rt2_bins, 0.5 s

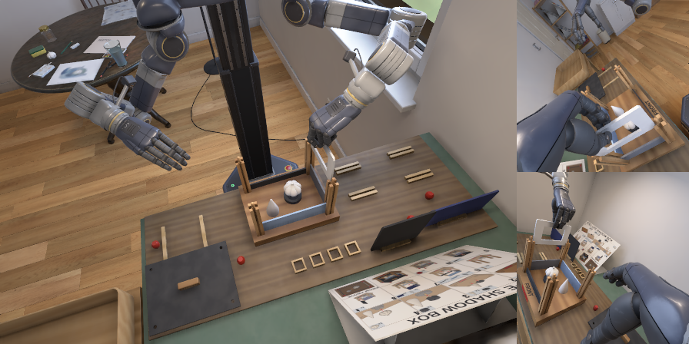R 410 -275 1157, 13 39 -91, 78 53 34, 96, tips 15 -12 123, 21 106 124, 4 106 125, -13 107 122, -28 104 102. L 498 104 1139, -1 -4 -100, 0 100 -4, 0, tips 15 -39 124, 24 -54 125, 7 -54 125, -10 -42 56, -22 -41 51. Base. Camera 953 -127 1708, -59 7 -80, 27 95 -12

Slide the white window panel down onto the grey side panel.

0 128 128 128 128 128 128 0 128 128 128 128 128 128 128 128 128 128 128 128 128 128 128 128 129 75 128 128 128 254 128 128 128 128 128 128 128 128 128 128 128 128 128 128 128 128 128 128
